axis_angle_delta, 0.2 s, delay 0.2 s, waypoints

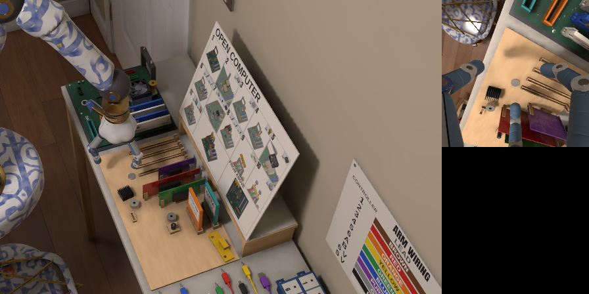R 418 -8 72, 1 1 -100, 100 -5 1, 85, tips 0 -56 146, 41 24 147, -41 24 147. Base. Camera 121 -1083 1516, 29 55 -78, 91 -40 6

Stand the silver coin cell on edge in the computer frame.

position: 0.6 -1.1 -0.2; rotation: 0.01 0.02 1.00 3.8; gripper: 5.1; thumb: 0.0 1.6 -0.4; index: -1.7 -1.0 -1.4; middle: 1.8 -1.0 -1.4
base: 0.0 0.0 0.0
